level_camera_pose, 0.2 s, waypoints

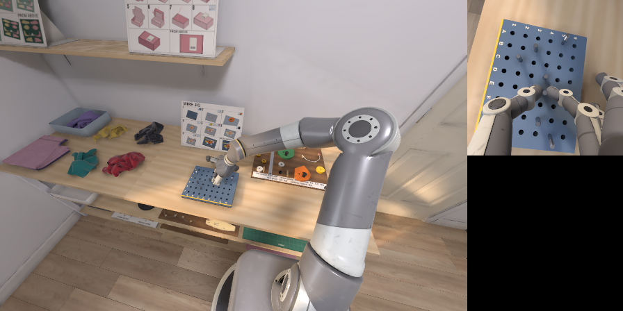R -99 686 495, -46 88 12, 10 -8 99, 4, tips 0 -16 175, 30 94 176, 0 12 177, -30 95 177. Base. Camera 759, 0 72 69, 100 0 0
R475672374454588512510492599004t500500500i500500500m500500500r500500500 B500500500

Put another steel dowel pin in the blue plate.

R475672374454588512510492599000t500507497m500487495
